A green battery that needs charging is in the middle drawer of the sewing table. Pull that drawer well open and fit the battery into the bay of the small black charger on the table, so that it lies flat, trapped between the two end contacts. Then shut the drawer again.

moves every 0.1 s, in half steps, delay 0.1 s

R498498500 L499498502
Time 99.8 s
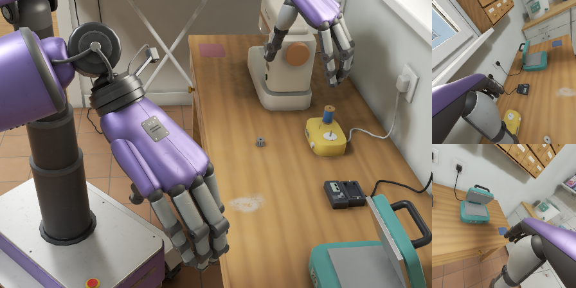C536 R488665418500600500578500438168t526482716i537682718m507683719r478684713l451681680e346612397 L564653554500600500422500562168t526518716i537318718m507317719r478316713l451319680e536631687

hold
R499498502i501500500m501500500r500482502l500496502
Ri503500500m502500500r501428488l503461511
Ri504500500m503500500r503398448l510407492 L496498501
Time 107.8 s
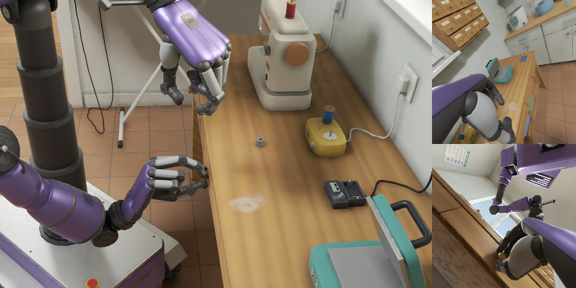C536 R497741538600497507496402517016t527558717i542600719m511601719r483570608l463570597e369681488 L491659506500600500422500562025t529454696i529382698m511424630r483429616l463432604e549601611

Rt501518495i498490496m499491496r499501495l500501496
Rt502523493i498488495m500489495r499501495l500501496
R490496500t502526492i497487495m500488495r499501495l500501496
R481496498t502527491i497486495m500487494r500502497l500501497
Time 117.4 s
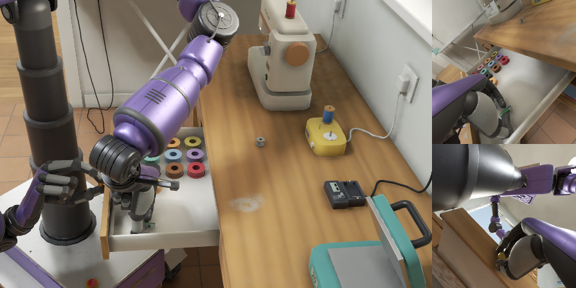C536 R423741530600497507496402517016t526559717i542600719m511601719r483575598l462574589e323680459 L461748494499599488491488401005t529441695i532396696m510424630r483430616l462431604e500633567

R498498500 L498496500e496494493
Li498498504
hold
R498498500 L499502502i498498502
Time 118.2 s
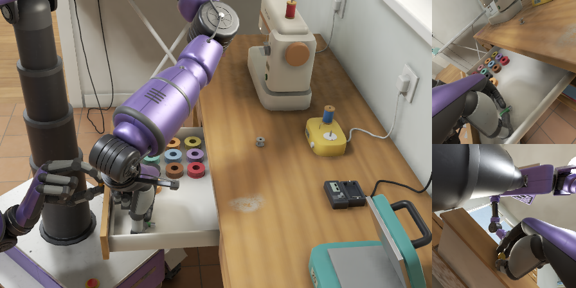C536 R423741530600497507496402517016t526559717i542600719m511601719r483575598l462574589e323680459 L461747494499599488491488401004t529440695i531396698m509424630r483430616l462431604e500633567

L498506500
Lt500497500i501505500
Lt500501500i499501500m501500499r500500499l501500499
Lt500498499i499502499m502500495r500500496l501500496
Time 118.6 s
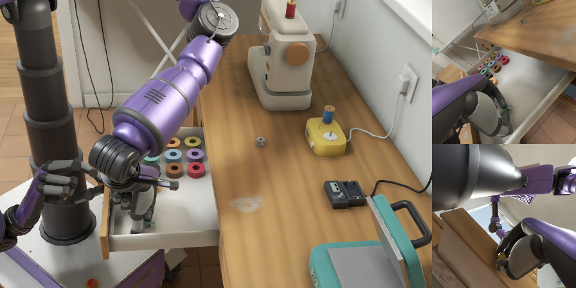C536 R423741530600497507496402517016t526559717i542600719m511601719r483575598l462574589e323680459 L460747494499599488491488401000t529436696i534401698m508424630r483430616l463431604e500633567

Lt500496498i499503498m502501494r500500495l501499495
Lt501496498m501500494r500500495l501499496
Lt501495498i500504499m501500494r500500495l501499496
Li500504499m501500495r500499495l501499496
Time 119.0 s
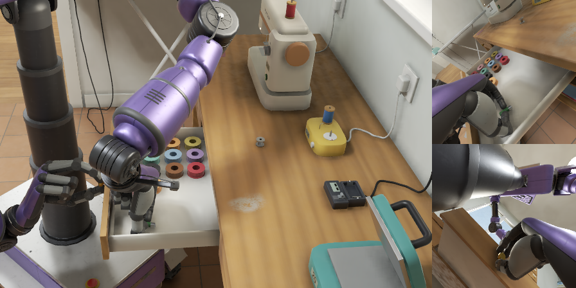C536 R423741530600497507496402517016t526559717i542600719m511601719r483575598l462574589e323680459 L461748494499599488491488401000t529436695i533402696m510424623r483430610l463430599e500634567

Lm500500495r500499495l501499496
Li499504499m501500495r500499495l500499496
Lm501500495r500499495l500499496
L499498502m501499495r499499495l500499496
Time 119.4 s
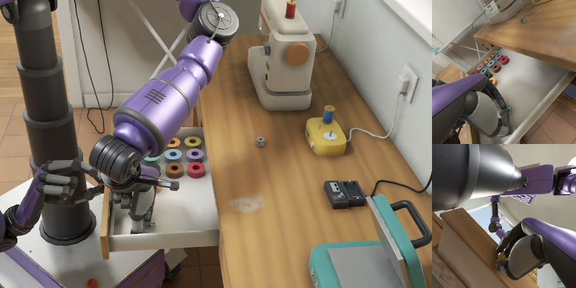C536 R423741530600497507496402517016t526559717i542600719m511601719r483575598l462574589e323680459 L461748494499599488491488401000t529436695i532402696m511424616r483429604l463429594e500634567

L499494502
L499488502m500498497r499498497l500498497
L500480500m500498497
L500476500
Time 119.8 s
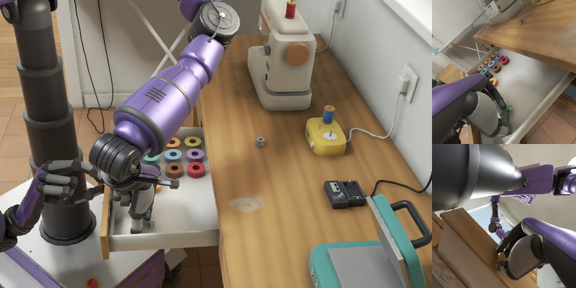C536 R423741530600497507496402517016t526559717i542600719m511601719r483575598l462574589e323680459 L461746494499599488491488401000t529436695i531402697m512422611r482428599l462427590e501633567

L498472500t501495499r500497499
L497470503
L499470502
L499474502
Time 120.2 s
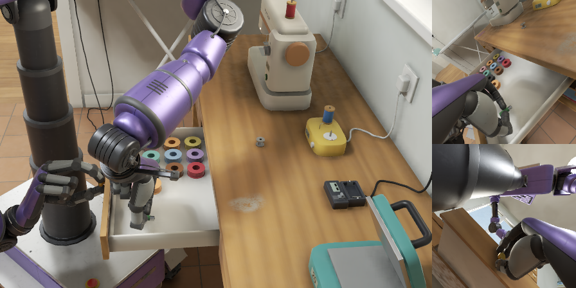C536 R423741530600497507496402517016t526559717i542600719m511601719r483575598l462574589e323680459 L461740494499599487491487401000t529435695i531402697m512421610r483425598l461426589e503631567

L498480500
L498488500
hold
Lt500495498i501505498
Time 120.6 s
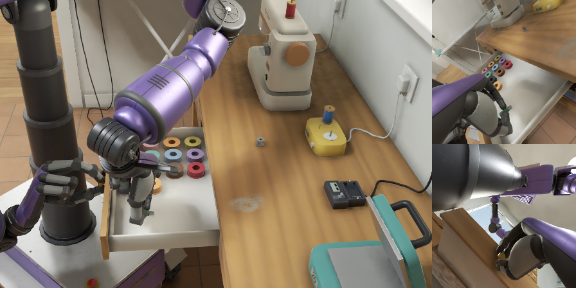C536 R423741530600497507496402517016t526559717i542600719m511601719r483575598l462574589e323680459 L460737494498599488491488401000t529435695i531402697m512421610r483425598l461426589e504630567

L500498502
hold
L499496502500500498500
hold
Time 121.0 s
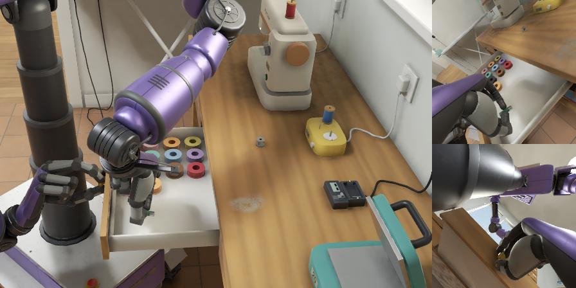C536 R423741530600497507496402517016t526559717i542600719m511601719r483575598l462574589e323680459 L461737494499599488491488401000t529435695i531402698m512421610r483425598l461426589e504630567

L498474500
L498444500
L498416500500496500500
Rt499527491 L496406501502490501500e521464491
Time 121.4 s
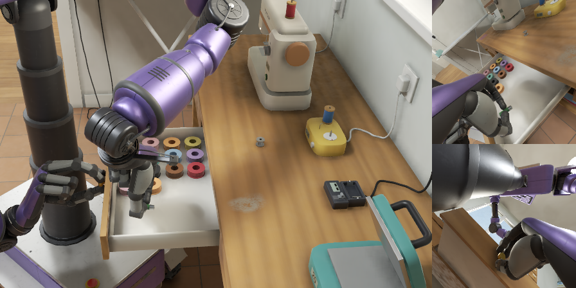C536 R423741530600497507496402517016t526559717i542600719m511601719r483575598l462574589e323680459 L461728494500599487491487401000t529435695i531402698m512421610r483425598l461426589e506628567

L496408501504470499500e523448486
L496416501504448499500e528442489
L498422499504436501500e532444495
L501422498504434501500e533448502
